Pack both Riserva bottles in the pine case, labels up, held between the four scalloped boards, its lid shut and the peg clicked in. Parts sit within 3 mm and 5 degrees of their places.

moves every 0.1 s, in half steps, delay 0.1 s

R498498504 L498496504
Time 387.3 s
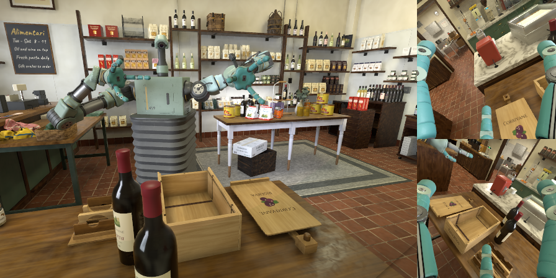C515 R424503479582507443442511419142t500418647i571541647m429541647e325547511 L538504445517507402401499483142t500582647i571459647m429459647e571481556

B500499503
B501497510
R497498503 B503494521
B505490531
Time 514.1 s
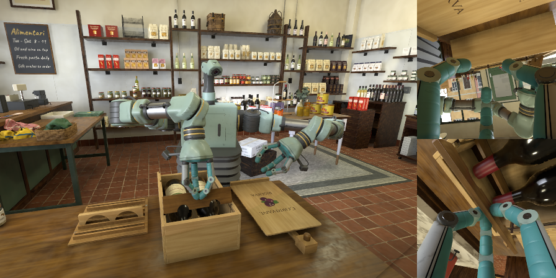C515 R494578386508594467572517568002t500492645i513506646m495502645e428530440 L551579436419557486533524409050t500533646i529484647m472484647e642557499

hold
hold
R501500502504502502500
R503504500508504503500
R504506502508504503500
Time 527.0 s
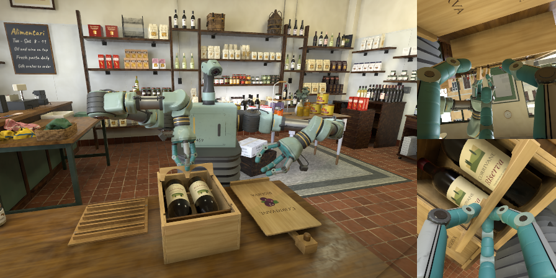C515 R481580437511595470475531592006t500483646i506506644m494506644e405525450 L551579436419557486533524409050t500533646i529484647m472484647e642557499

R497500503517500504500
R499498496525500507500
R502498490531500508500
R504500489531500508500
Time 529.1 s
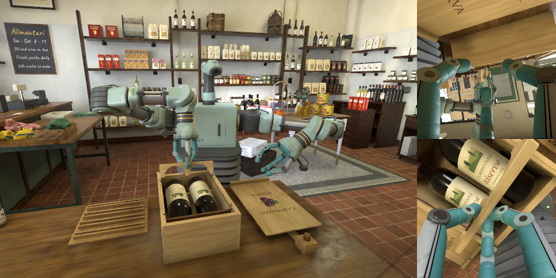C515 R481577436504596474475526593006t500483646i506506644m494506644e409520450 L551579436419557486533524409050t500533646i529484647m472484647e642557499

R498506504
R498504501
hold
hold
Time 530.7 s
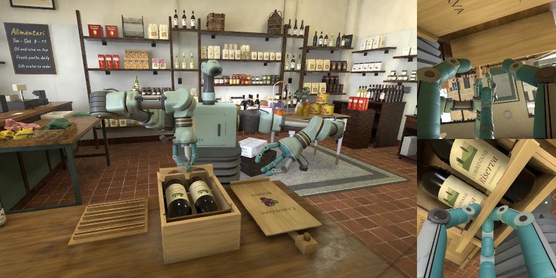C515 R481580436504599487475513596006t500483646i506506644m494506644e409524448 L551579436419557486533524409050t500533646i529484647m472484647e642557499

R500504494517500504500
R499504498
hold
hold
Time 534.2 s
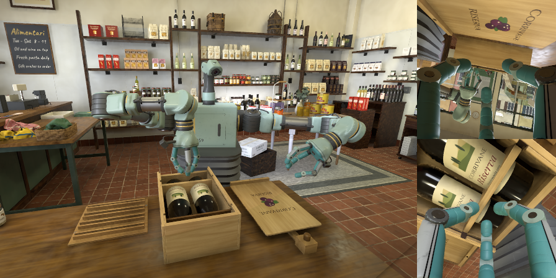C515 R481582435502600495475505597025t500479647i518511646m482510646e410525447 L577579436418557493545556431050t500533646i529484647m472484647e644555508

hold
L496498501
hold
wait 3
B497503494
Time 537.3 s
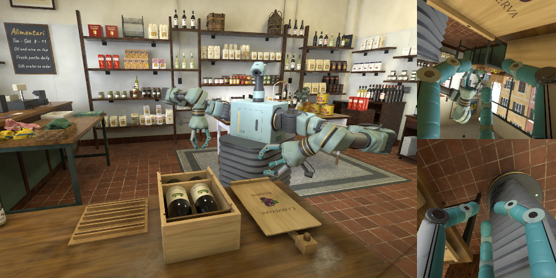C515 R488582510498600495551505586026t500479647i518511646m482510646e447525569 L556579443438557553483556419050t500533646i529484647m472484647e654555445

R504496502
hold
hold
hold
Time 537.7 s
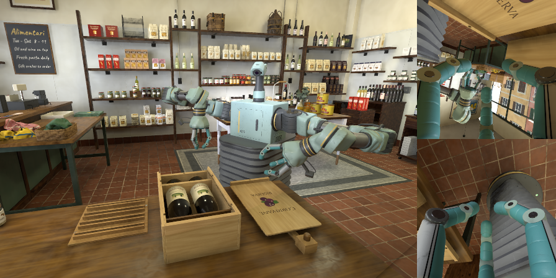C515 R489582510498600495551505586026t500479647i518511646m482510646e447525569 L556579443438557553483556419050t500533646i529484647m472484647e655555445

hold
hold
R510500496498496501500t500494500i505503500m495503500
R524504487496492501500t500492500i507504500m493504500
R546512473493482504500t500493500
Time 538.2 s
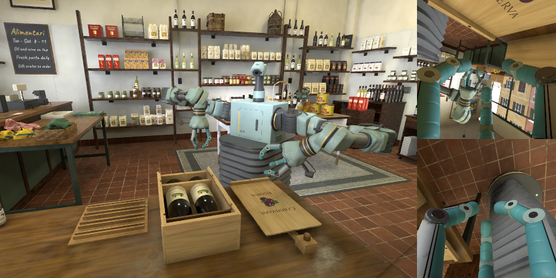C515 R490582509498600494550506587034t500474647i522513646m478512646e448525567 L556579443438557553483556419050t500533646i529484647m472484647e655555445

R568518459488476505500
R587524448484468506500
R600528442482462507500
R605530438480460507500
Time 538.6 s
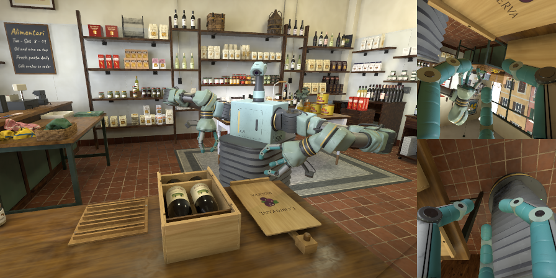C515 R504586500496599486534514593042t500471647i525514647m475514646e454527555 L556579443438557553483556419050t500533646i529484647m472484647e655555445

R606530436480458504500
R604530436479458503500
R604530436480456501500
R604530436480456501500
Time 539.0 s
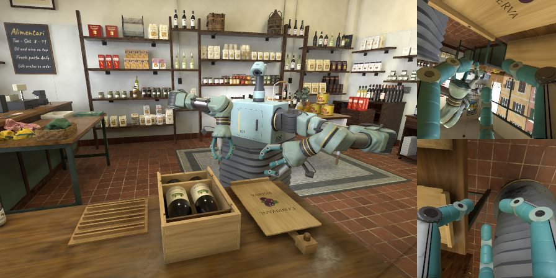C515 R520591489498597475512525596042t500471647i525515647m475514646e463531540 L556579443438557553483556419050t500533646i529484647m472484647e654555445

R604530436479456500500
R596526440480458499500
R587524448482462497500
R566518461486472499500
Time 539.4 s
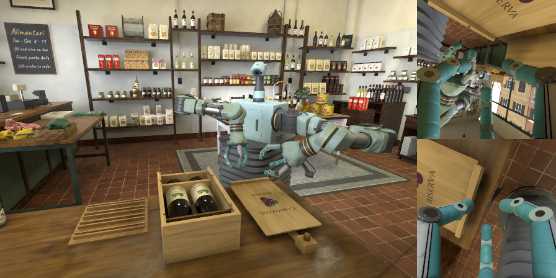C515 R539597476507593464484537592042t500471647i525515647m475514646e473536529 L556579443438557553483556419050t500533646i529484647m472484647e654555445

R544512475490482498500
R524504487494490500500
hold
hold
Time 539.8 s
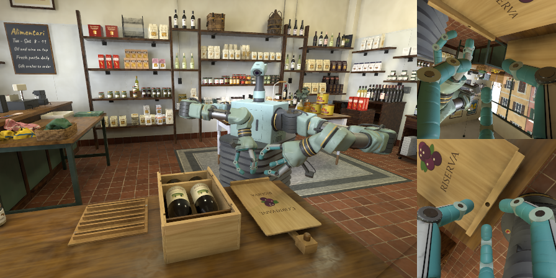C515 R546599472510591461477540588042t500471647i525515647m475514646e477538525 L556579443438557553483556419050t500533646i529484647m472484647e654555445

hold
R500504503
R500512503499500498500
R498526501
R498538501
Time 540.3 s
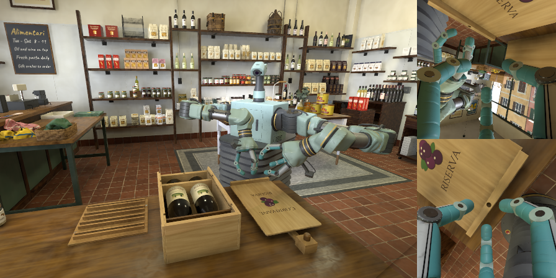C515 R546600472510591460477541588042t500471647i525515647m475514646e476540525 L556579443438557553483556419050t500533646i529484647m472484647e654555445

R497544503
R500542503t500504500i497498500m503498500
R500532503t500505500i496498500m504498500
R500520503t500505500i496498500m504498500
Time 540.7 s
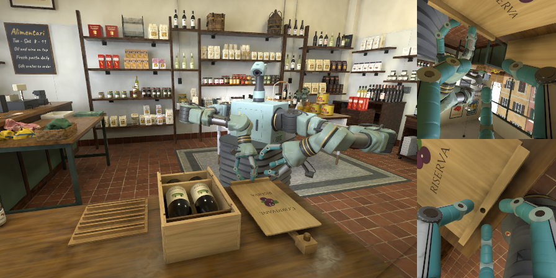C515 R545608472511591460477541588038t500473647i524514647m476514646e476546525 L556579443438557553483556419050t500533646i529484647m472484647e654555445

R500508503t500505500i496498500m504498500
Rt500505500i496497500m504498500
Rt500500499i496497500m504498500
Rt500498500i496497500m504498500
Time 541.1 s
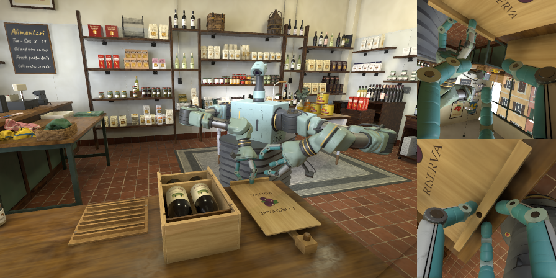C515 R545610472511591460477541588027t500479647i518510647m482511646e476547525 L556579443438557553483556419050t500533646i529484647m472484647e654555445

Ri496498500m504498500
Ri495497500m504497500
Ri495497500m504497500
Ri495497500m504497500
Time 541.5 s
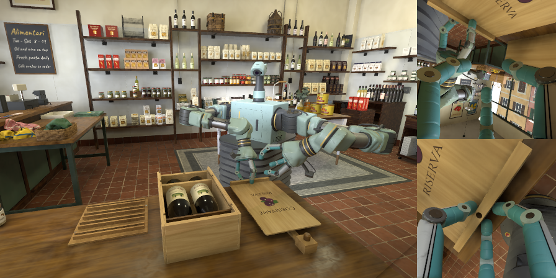C515 R545610472511591460477541588022t500476647i514508647m486508647e476547525 L556579443438557553483556419050t500533646i529484647m472484647e654555445

Ri495497500m504497500
Ri495497500m505497500
Ri494496499
Ri494496499m505497500
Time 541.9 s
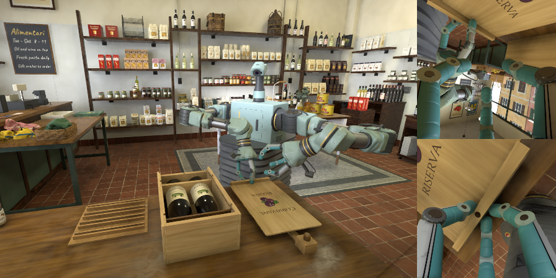C515 R545610472511591460477541588015t500475647i509506648m491506647e476547525 L556579443438557553483556419050t500533646i529484647m472484647e654555445

R500492503i495496499m505497499
R500486503t500503499i498498499m502499499
R500468503t500515494i485490489m515491489
R497454505t500526487i472483476m527484477
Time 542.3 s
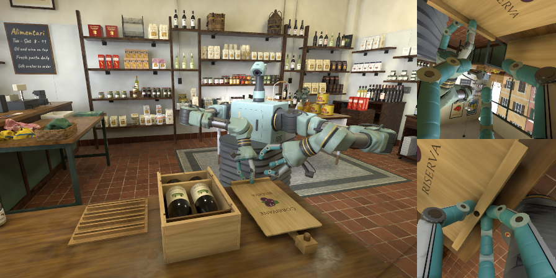C515 R545609472511591460477541588012t500475647i506504648m493504647e476545525 L556579443438557553483556419050t500533646i529484647m472484647e654555445

R486444515500494500500t500532481i466480465m533481467
R470446526499488498500i467480467
R443460544499478498500m532482469
R422478560499470498500t500531482
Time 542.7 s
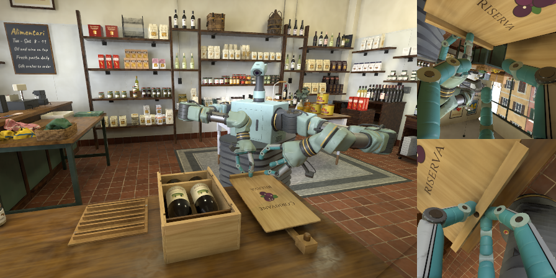C515 R542600474512591461473541587006t500477646i504503646m495503645e471540530 L556579443437557553483556419050t500533646i529484647m472484647e654555445

R404494573497462500500
R397500579497460500500
R394500582497460500500
R395494584499462498500
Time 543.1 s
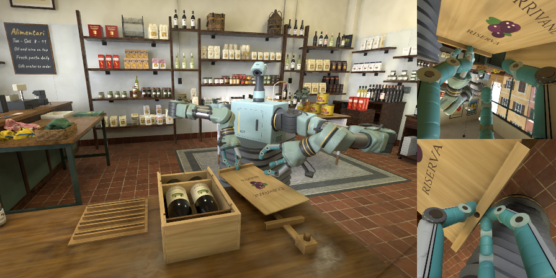C515 R526599487520591465455541579006t500477646i504503646m495503645e453541549 L556579443438557553483556419050t500533646i529484647m472484647e654555445

R398484581499464498500
R400470580499466498500
R404452573500472500500
R410436568500478500500
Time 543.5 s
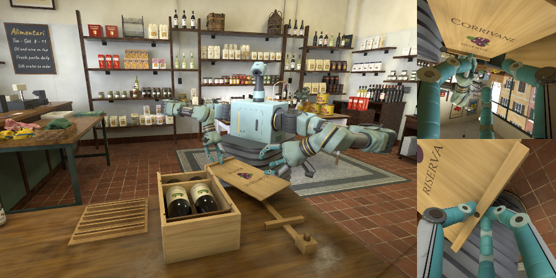C515 R508597501528591470439541568006t500477646i504503646m495503645e443540572 L556579443438557553483556419050t500533646i529484647m472484647e655555445

R421420561
R430406553499498498500
R439396548499510498500
R446392544499520498500
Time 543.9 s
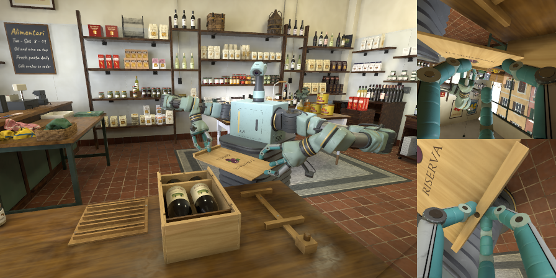C515 R494583511529591472435541564006t500477646i504503646m495503645e440533589 L556579443438557553483556419050t500533646i529484647m472484647e655555445

R446400544499530498500
R443416547499538498500
R434450552500540500500
R425482557500540500500
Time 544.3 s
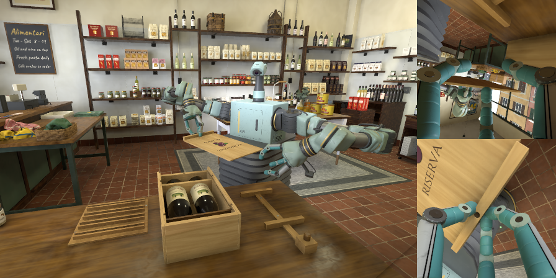C515 R484567518524591467448541575006t500478646i504503646m495503645e442527602 L556579443438557553483556419050t500533646i529484647m472484647e655555445

R418518564499538498500
R413544568499534498500
R413564568499528498500e507550600
R416572565500522500500
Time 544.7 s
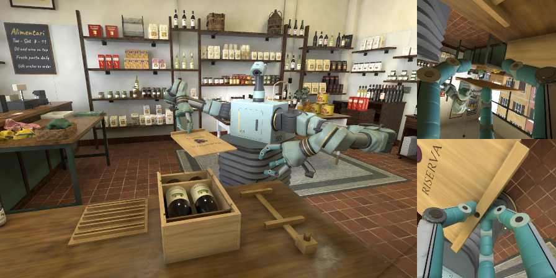C515 R470571529516591462466541585006t500478646i504503646m495503645e442533619 L556579443438557553483556419050t500533646i529484647m472484647e655555445

R424572561500518500500
R433568553498514501500
R449552542498510501500
R467534529498508501500
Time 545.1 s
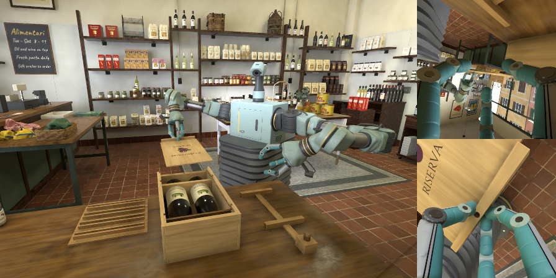C515 R455585540512591461475541588006t500477646i504503646m495503645e445541632 L556579443438557553483556419050t500533646i529484647m472484647e654556445

R483516514
hold
R500498503
R501496502497500500500
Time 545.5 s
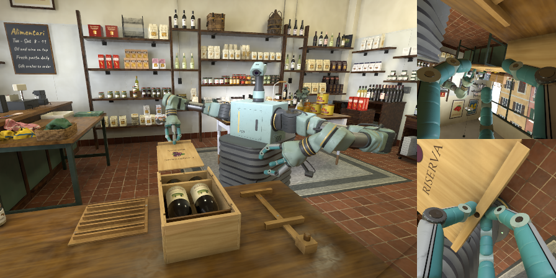C515 R453587541511592461477540589006t500477646i504503646m495503645e445543634 L556579443438557553483556419050t500533646i529484647m472484647e654555445

hold
hold
hold
hold
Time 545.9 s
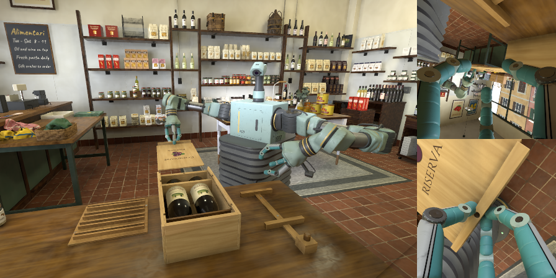C515 R453587541511591461477540588006t500477646i504503646m495503645e445543634 L556579443438557553483556419050t500533646i529484647m472484647e654556445

hold
R503496500
hold
hold
